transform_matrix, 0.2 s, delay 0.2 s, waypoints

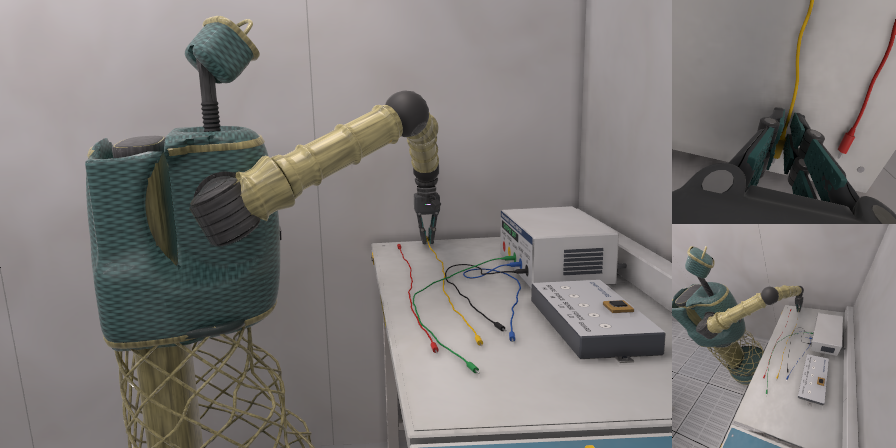R 706 327 885, 0 0 -100, -99 17 0, 11. Base. Camera 110 -1640 1441, 14 96 -24, 99 -16 -5
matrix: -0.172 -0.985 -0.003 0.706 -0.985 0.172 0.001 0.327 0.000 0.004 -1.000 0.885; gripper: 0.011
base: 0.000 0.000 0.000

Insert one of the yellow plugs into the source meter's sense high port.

matrix: -0.404 -0.915 -0.003 0.701 -0.915 0.404 -0.005 0.293 0.006 0.001 -1.000 0.929; gripper: 0.000
base: 0.000 0.000 0.001
